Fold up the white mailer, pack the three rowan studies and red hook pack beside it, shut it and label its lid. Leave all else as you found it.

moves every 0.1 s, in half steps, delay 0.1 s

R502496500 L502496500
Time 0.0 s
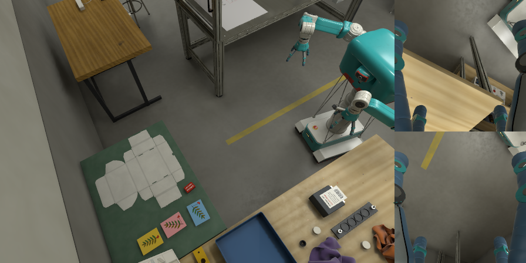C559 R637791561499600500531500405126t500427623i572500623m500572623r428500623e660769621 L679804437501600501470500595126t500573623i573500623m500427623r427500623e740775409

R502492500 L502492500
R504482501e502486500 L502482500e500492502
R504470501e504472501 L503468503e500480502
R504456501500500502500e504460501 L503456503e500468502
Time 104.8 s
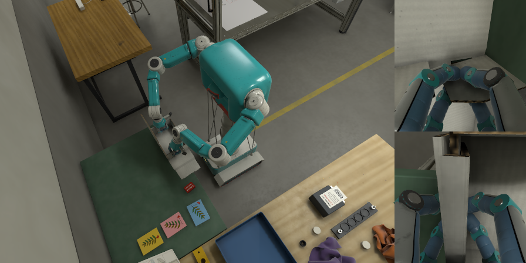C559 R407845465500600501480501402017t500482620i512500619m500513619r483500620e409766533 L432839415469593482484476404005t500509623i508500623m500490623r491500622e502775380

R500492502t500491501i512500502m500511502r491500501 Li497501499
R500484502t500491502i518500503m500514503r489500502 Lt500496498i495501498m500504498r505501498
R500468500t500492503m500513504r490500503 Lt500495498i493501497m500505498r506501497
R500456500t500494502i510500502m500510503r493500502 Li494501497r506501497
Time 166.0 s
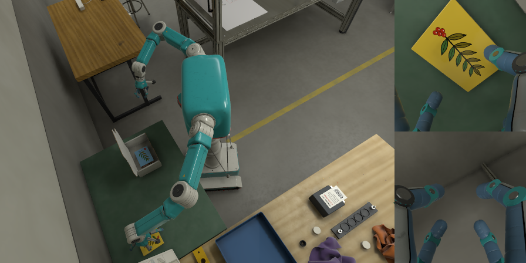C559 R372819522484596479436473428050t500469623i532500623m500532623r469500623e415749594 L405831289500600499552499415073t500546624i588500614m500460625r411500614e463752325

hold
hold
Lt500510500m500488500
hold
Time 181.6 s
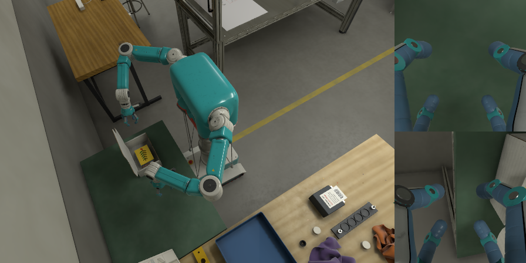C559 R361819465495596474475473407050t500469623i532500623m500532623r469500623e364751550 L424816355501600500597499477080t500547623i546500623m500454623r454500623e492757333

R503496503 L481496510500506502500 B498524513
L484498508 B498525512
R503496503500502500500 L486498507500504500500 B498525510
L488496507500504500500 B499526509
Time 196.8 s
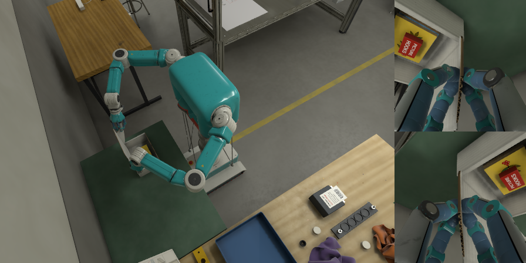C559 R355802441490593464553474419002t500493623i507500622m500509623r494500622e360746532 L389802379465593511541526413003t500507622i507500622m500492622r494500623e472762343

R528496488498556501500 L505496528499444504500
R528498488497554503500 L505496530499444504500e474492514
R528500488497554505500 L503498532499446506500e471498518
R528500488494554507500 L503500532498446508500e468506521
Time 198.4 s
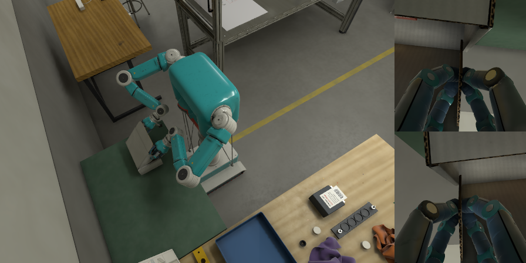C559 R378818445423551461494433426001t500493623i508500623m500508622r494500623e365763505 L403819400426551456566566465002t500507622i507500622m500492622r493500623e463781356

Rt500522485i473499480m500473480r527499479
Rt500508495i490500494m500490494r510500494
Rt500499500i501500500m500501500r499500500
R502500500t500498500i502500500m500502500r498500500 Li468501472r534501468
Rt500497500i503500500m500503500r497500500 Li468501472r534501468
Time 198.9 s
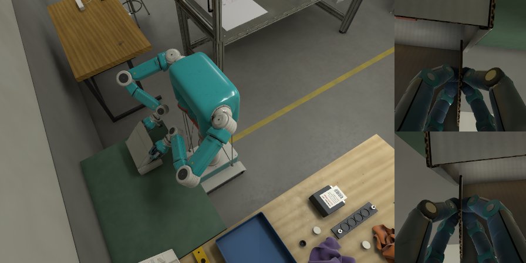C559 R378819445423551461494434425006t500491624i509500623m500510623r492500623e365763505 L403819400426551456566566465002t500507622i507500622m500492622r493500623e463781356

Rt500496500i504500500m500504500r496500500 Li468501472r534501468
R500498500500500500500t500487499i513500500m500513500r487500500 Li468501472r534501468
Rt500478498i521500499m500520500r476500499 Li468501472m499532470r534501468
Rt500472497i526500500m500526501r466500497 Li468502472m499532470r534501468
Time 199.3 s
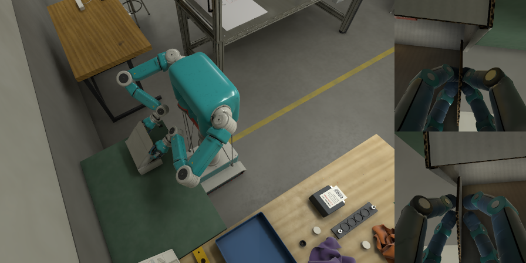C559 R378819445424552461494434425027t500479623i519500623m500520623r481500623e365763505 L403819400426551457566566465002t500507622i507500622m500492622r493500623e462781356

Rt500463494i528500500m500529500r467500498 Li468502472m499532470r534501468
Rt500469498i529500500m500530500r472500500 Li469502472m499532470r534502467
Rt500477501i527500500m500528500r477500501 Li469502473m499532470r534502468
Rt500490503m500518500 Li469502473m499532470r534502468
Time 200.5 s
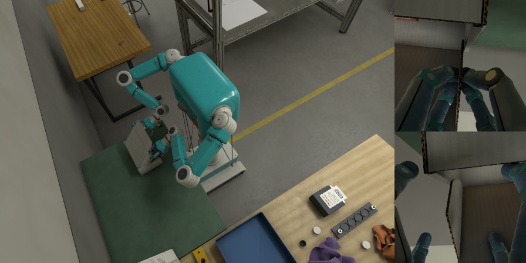C559 R378819445424552461494434425110t500438623i561500623m500562623r438500623e365763505 L402818400426551457566566465002t500507622i507500622m500492622r493500623e462781356

Li469502473m499533470r534502467
R504496501 Li469502473m499533470r534502467
R517486508 Li469502473m499533470r534502467
R531476516500498500500 Li469502473m499533470r534502467
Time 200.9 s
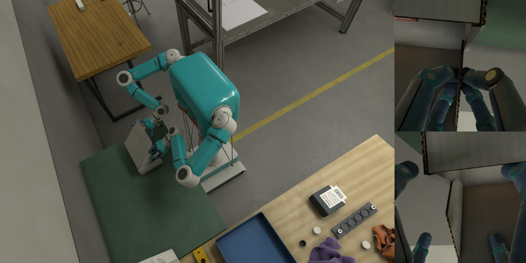C559 R379818446424552461494434425112t500438623i561500623m500564623r438500623e366763505 L402818401426551457566566465002t500507622i507500622m500492622r493500623e462781356

R542476523 Li469502473m499533469r534502467
R540480528500498498500m500498500e505498489 Li469502473m499533469r534502467
R510486542506492493500m500496501 Li469502474m499533470r534502467
R479494552509486490500 Li469502474m499533470r534502467
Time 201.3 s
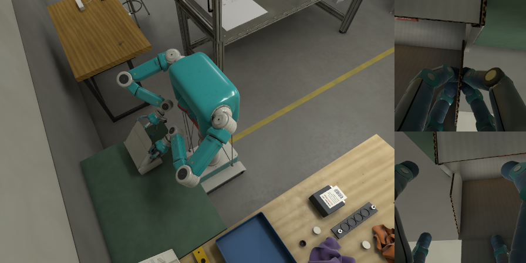C559 R385814452426554460495436423113t500438623i561500623m500565622r438500623e365761506 L402819401426551457566566465002t500507622i507500622m500492622r493500623e462781356

R471498544506486491500m500497501 Li469502474m499533470r534502467
R479498526503488495500 Li469503474m499533470r534502467
R485498513503488497500e494446523 Li469503474m499533470r534502467
R485498513503488497500e504406493 Li469503474m499533470r534502467
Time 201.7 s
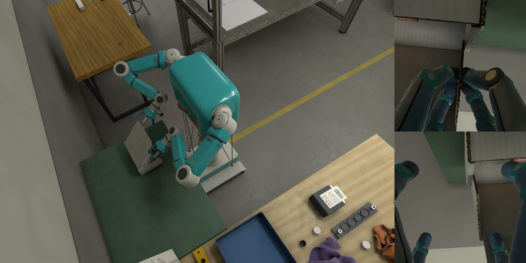C559 R380814459433559454500439421111t500438623i561500623m500562623r438500623e361752518 L402819401426552457566566465002t500507622i507500622m500492622r493500623e462781356

R492500508501488494500e524376450 Li469503474m499533470r534502467
R489500512503490495500e554350412 Li469503474m499533470r534502467
R463494516504484499500e544376463 Li469503474m499533470r534502467
R443492513502468500500e502440566 Li469503474m499533470r534502467
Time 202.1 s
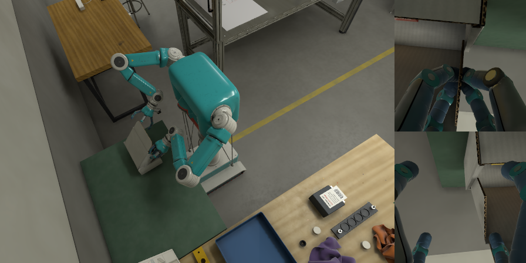C559 R376814461440562449507440420110t500438623i561500623m500562623r438500623e369724508 L403819400426551457566566465002t500507622i507500622m500492622r493500623e462781356

R436498509499458498500e478490631 Lt499475481i470503474m499533470r534502467
R437502503496454499500e479510645 Lt499475481i470503474m499533470r534502467
R443500490495452497500e489524637 Lt499476481i469503474m499533470r534502466
R444496484494454492500e497534621 Lt499476481i470503474m498533470r534502467
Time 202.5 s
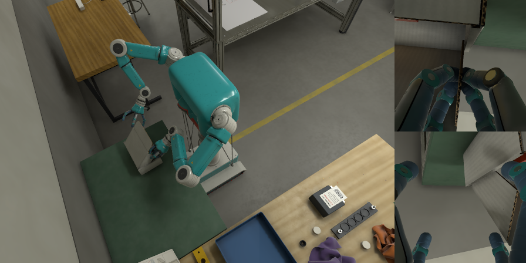C559 R363815460461560431531438428110t500438623i561500623m500562623r438500623e365725537 L403819401426552457566566465002t500507622i507500622m500492622r493500623e462781356

R443494482493454488500e500548601 Lt499475481i470503474m498533470r534502467
R444494476492454484500e499568580 Lt499475481i470503474m498533470r534502466
R446496466493458478500 Lt499475481i470503474m498533470r534502466
R448498459498464473500 Lt499475481i470503474m498533470r534502466
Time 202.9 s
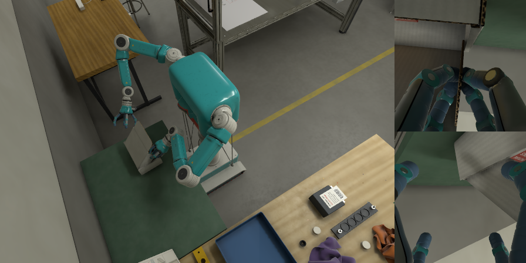C559 R351814454493559419545430445110t500438623i561500623m500562623r438500623e365739554 L403819401426552457567566464002t500507622i507500622m500492622r493500623e462781356

R457494448499470469500 Lt499475481i470503474m498533470r534502466
R470494437502476466500 Lt499475481i470503474m498532470r534502466
R480494429505480464500 Lt499475481i470503474m498532470r534502466
R487496427507484465500 Lt499475481i470503474m498532470r534503466
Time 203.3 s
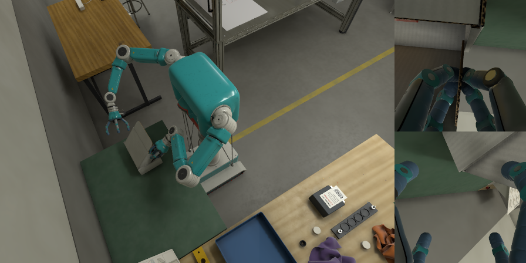C559 R344813441523558422536420451110t500438623i561500623m500562623r438500623e361754543 L403819401426552457567566465002t500507622i507500622m500492622r493500623e462781356

R499498428508492469500 Lt499475481i470503474m498532470r534503466
R513498429509498471500 Lt499475481i470503475m498532470r534503466
R523502431512502476500 Lt499475481i470503475m498532470r534503466
R527504432513502479500 Lt499475481i470503475m498532470r534503466
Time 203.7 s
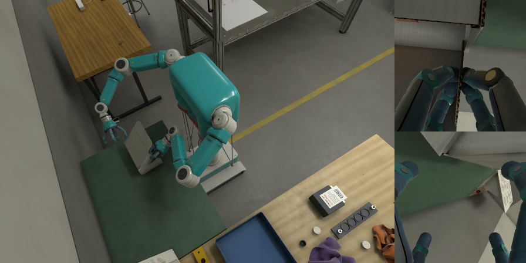C559 R346814426539557427520418447110t500438623i561500623m500562623r438500623e361759523 L402819401426552457567566464002t500507622i507500622m500492622r493500623e462781356

R529504433512504478500 Lt499475481i470503475m498532470r534503466
R528504435512504478500 Lt499475481i470503475m498532470r534503466
R522500452508502483500 Lt499475481i470503475m498532470r534503466
R512498478 Lt499475481i470503475m498532470r534503466
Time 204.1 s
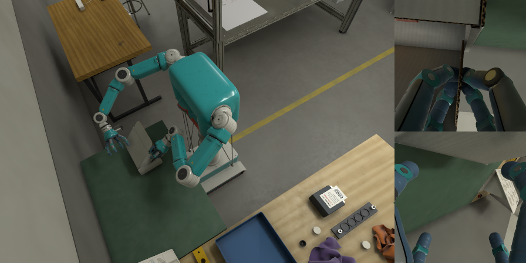C559 R352815413547556431506420440110t500438623i561500623m500562623r438500623e365762507 L403819401426552457567566465002t500507622i507500622m500492622r493500623e462781356

Lt499475481i470503475m498532470r534503466
R500498502 Lt499475481i470503475m498532470r534503466
Lt499476481i470503475m498532470r534503466
Lt499475481i470503475m498532470r534503466
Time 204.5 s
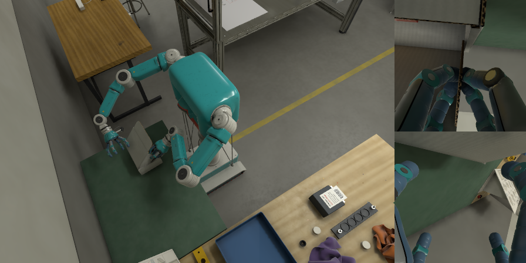C559 R352815412547556431506420440110t500438623i561500623m500562623r438500623e365762506 L402819401426552457567566464002t500507622i507500622m500492622r493500623e462781356

Lt499475481i470503475m498532470r534503466
R502500499 Lt499475481i470503475m498532470r534503466
R511506490502496500500 Lt499475481i470503475m498532470r534503466
R521512482502490500500 Lt499475481i470503475m498532470r534503466
R525514481500488500500 Lt499475481i470503475m498532470r535503466
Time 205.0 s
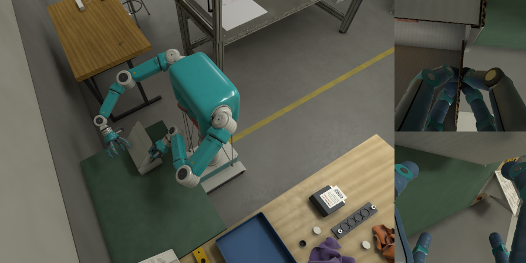C559 R354817410549556433508421439110t500438623i561500623m500562623r438500623e367764502 L402819401426552457567566465002t500507622i507500622m500492622r493500623e462781356

R524516485500490500500 Lt499475481i471503475m498532470r534503466
R520512495 Lt499475481i471503475m498532470r534503466
R514508501 Lt499475481i471503475m498532470r535503466
R507502504 Lt499475481i471503476m498532470r535503466
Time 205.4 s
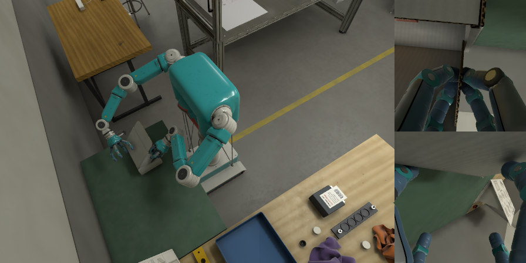C559 R358820408552556435511421440110t500438623i561500623m500562623r438500623e368766500 L402819401426552457567566464002t500507622i507500622m500492622r493500623e462781356

R506500501 Lt499475481i471503476m498532470r535503466
R504500501 Lt499475481i471503476m498532470r535503466
Ri502500500 Lt499475481i471503476m498532470r535503466
Lt499482488i478502484m498525481r527502478
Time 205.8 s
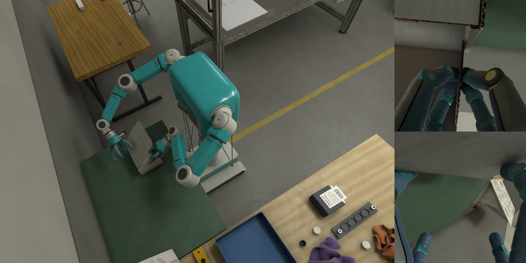C559 R358820409552556436511421440110t500438623i560500623m500562623r438500623e368766500 L403819401426552457567566464002t500507622i507500622m500492622r493500623e462781356

Ri503500500 Lt500494497i493501496m499508495r509501495
Lt500501500i501500500m500499500r499500500
Lt500502500i502500500m500498500r498500500
Ri504500499 Lt500503500i503500500m500497500r497500500
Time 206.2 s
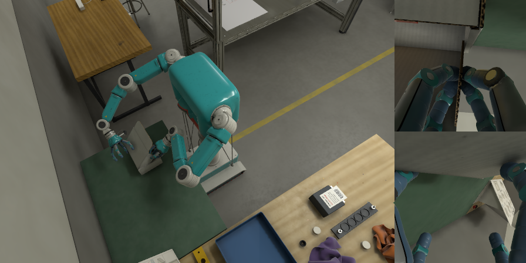C559 R358820409552556436511421440110t500438623i560500624m500562623r438500623e368766500 L403819401426552457567565465006t500509623i509500623m500490622r492500623e462781356

Lt500504500i504500500m500496500r495500500
Lt500507500i507500500m500493500r492500500
Ri504500499 Lt500507500m500492501r492500500
Lm500495501r495500500
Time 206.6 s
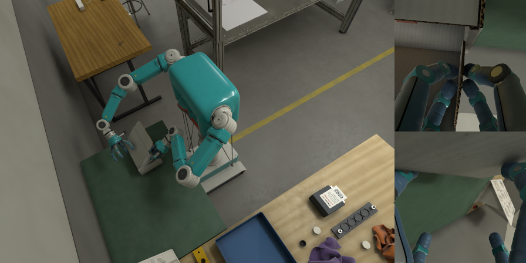C559 R358820409552556436511421440110t500438623i561500623m500562623r438500623e368766500 L402819400426552457567565465018t500516623i514500623m500484622r485500623e462781356

Lt500501500m500499501r498500500
Lt500499500
Lm500502500
hold
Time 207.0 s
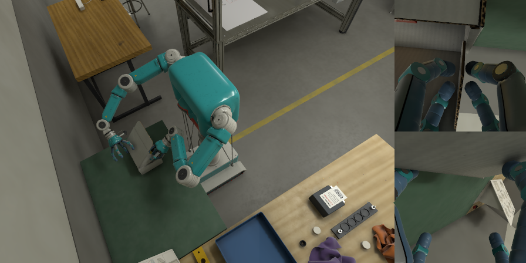C559 R358820409552556436510421440110t500438623i562500623m500562623r438500623e368766500 L402819400426552457567565465020t500517623i516500623m500483623r483500623e462781356

hold
L507494506500498500500
L521484526500492500500
L533474543502488500500
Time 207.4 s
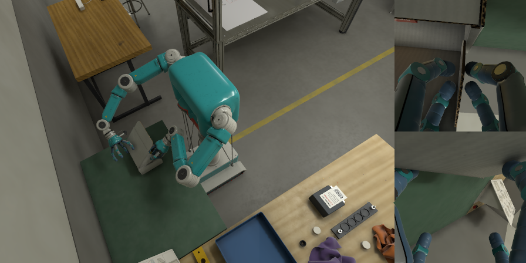C559 R358820409552556436511421439110t500438623i563500623m500562623r438500623e368766500 L404818402428552455568565467019t500516623i516500623m500484623r483500623e461782358

Ri502500500 L537470544506492493500e459484533
Ri501500500 L537470534511496488500e446424520
L537470527512498484500e451410515
Ri500500501 L538462530521496472500e468416506
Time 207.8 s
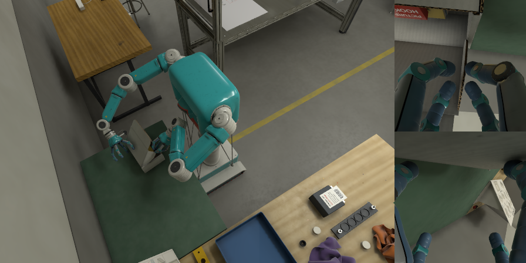C559 R358820409552556436511421440110t500438623i564500623m500562623r438500623e368766500 L412812410434560456574562474019t500516623i516500623m500484623r483500623e451772363

Ri499500500 L541448535535494457500e485412494
L525444541544486453500e491408494
Ri499500500 L502448550550478457500e494416501
Ri499500500e500500500 L480452557551468459500e491432510
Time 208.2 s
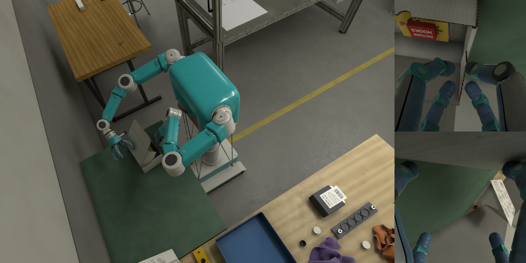C559 R358820409552556436511421440110t500438623i562500623m500562623r438500623e368766500 L418802420461588474592540499019t500516623i516500623m500484623r483500623e448753363

Re500498500 L465456559550462463500e487470518
L461460560549460467500e482504522
L459460558549460467500
L460462556549462467500
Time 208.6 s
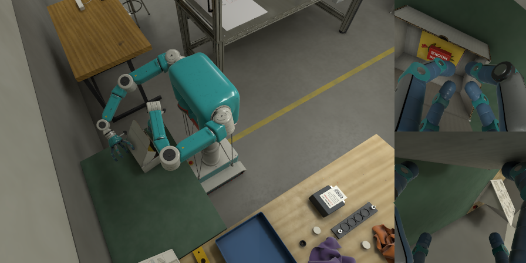C559 R358821409552556436511421440110t500438623i561500623m500562623r438500623e367766501 L410793434490599503593508536019t500516623i516500623m500484623r483500623e445750368

L461462556547462468500
L474474541534472478500
L490488516
L501496504502498500500
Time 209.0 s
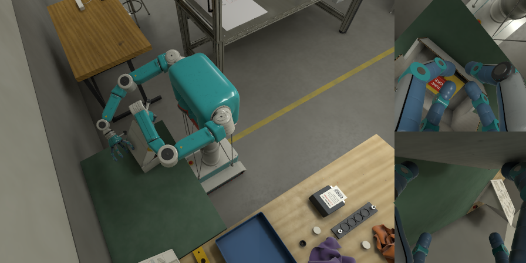C559 R358820409552556436511421440110t500438623i561500623m500562623r438500623e367766501 L404788442504596527583482553019t500516623i516500623m500484623r483500623e442754371

hold
L502500500
L513528497490500516500
Ri501500500 L531566493477500536500
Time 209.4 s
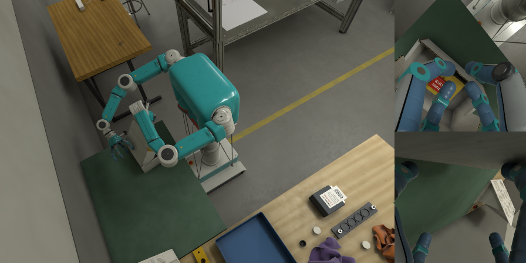C559 R358820409552556436511421440110t500438623i561500623m500562623r438500623e367766501 L405791442498597524584488553019t500516623i516500623m500484623r483500623e443755370

L542586490470500546500
L542592490469500550500
L532594487472500549500
L518594484472500547500
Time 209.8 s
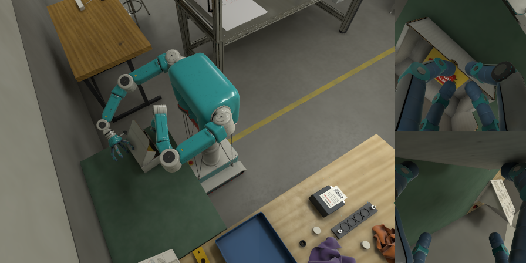C559 R358820409552556436511421440110t500438623i561500623m500562623r438500623e367766501 L412811439464593501580530552019t500516623i516500623m500484623r483500623e445760368

L505594479473500545500
L497594477475500543500
Ri502500500 L491578477479502536500
L483556477486502525500e504532509
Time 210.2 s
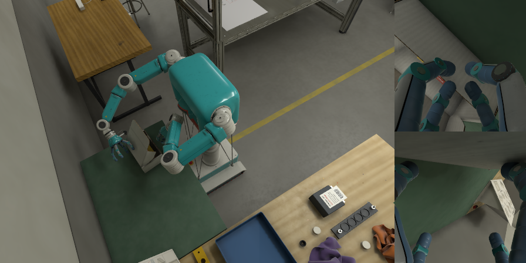C559 R358820409552556436511421440110t500438623i561500623m500562623r438500623e367766501 L411832433438577485566562542019t500516623i516500623m500484623r483500623e445773372

L480530481490500514500
L484510488
Ri502500499 L488500491
L488498491
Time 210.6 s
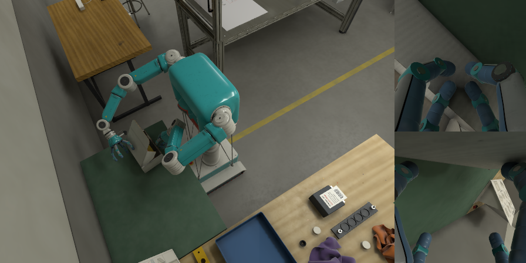C559 R358820409552556436511421440110t500438623i561500624m500562623r438500623e367766501 L407836430433572482563567540018t500516623i516500623m500485623r483500623e445774371

L486498490
L484498490m500498501
R502506500i505500499 L486498490m500496501
R504516499 L491500494m500494502
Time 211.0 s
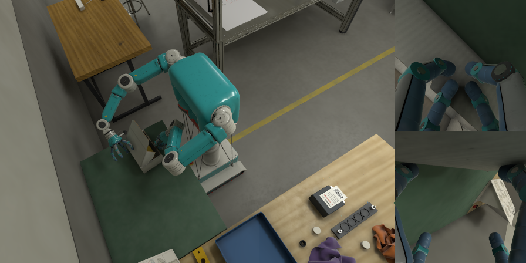C559 R358820409552556435511421440110t500438623i558500623m500562623r438500623e368766500 L405835429433572482562568539015t500516623i516500623m500489621r483500623e446773370

R504524499i507500499 Lm500493503
R502526500i506500499 Lm500491503
R502520500 Lm500491503
Ri501500500 Lm500490503
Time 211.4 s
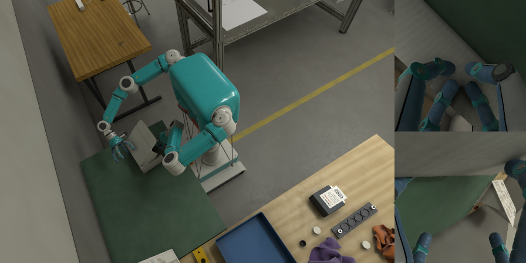C559 R358824409552556436510421440110t500438623i566500622m500562623r438500623e369769499 L405836429433572482562568539015t500516623i516500623m500488621r483500623e446774370

Lm500489504
Ri498500501 Lm500489504
R501508502 Lm500488504
R503512503499498504500i497500502 Lm500488504
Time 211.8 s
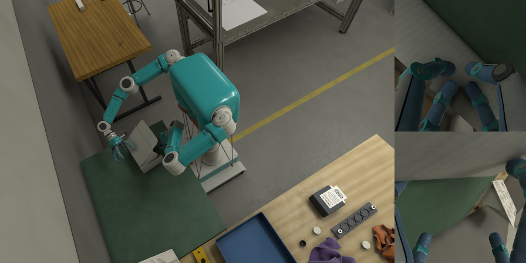C559 R358824409553556436510421440110t500438623i565500622m500562623r438500623e369769499 L405836429433572482562568539017t500516623i516500623m500487622r483500623e446774370

R505516503499496504500i497500502 Lm500488504
R507518504500494502500i496500502
R507518504499494504500 Lm500489503
R505514503499494504500i497500501
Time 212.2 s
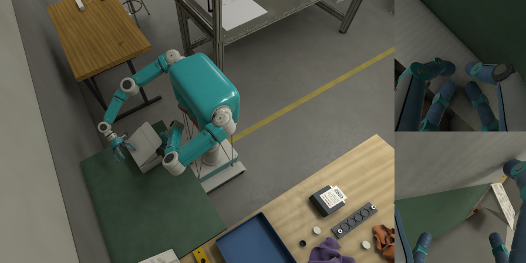C559 R359826409555555437511421440110t500439623i563500623m500562623r438500623e370771498 L405836428433572482562567539019t500516623i516500623m500484623r483500623e446774370

Ri496500501 Lm500490503
hold
hold
Rt500499501i496500500
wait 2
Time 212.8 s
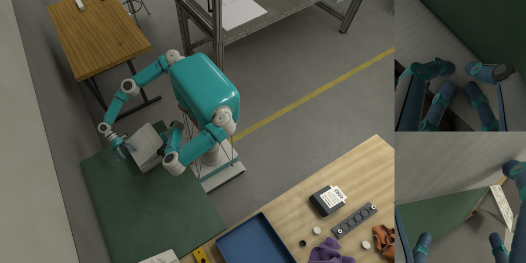C559 R360827409555555438512421440110t500438624i563500623m500562623r438500623e371772497 L405836428433572482562567539020t500516623i516500623m500483624r483500623e446774370

Lm500491502
Ri495500501
hold
Rt500499499 Lm500492502
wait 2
Ri494500501
R501500502
R500490502
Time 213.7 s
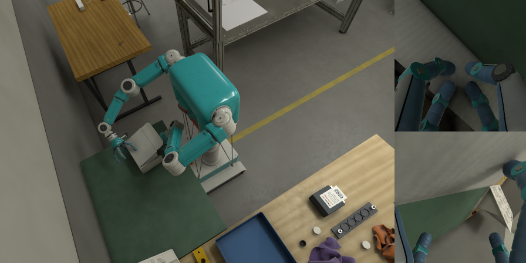C559 R360827409555555438512421440110t500438623i563500623m500562623r438500623e370772497 L405836428433572482562567539020t500516623i516500623m500484623r483500623e446774370

R498482501i494500501
R500476500500502502500t500501500
R500476500i498500501 Lm500495501
R500478500i501500500 L501494502m500497501
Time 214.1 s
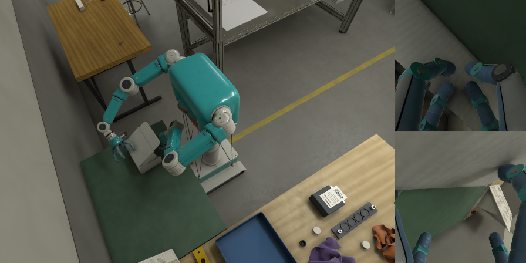C559 R359823409555556438513421440111t500437623i557500624m500562623r438500623e369768499 L405836428433572482562567540023t500516623i516500623m500480624r483500623e446774370

R500484500t500501500i504500500 L514494512502496499500m500498500
Ri504500499 L529492524503494497500m500499500e489508518
Ri504500499 L536490531503494497500m500504499e488512526
L531482532504494493500m500505498e488508524
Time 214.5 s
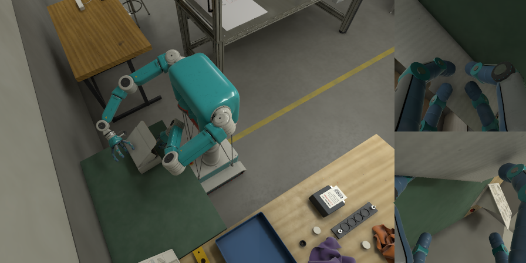C559 R359821409554556438513421440110t500439623i560500624m500562623r438500623e368767499 L408835431435574481562566542025t500516623i516500623m500478625r483500623e444775374

L522452534513494481500e491488512
L513418538522496470500m500503499e492466498
L504400536526498461500m500502500e495452488
L496396534529500458500e495450488
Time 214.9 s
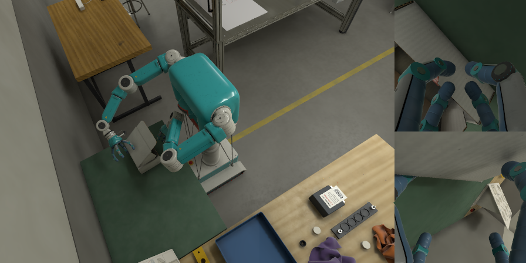C559 R359821409554556437513421440110t500439623i561500623m500562623r438500623e368767499 L413823439449585488570549552021t500516623i516500623m500483623r483500623e442769374

L481396526531500456500
L469396519534500453500
L459396515535500449500
L460404511534502453500
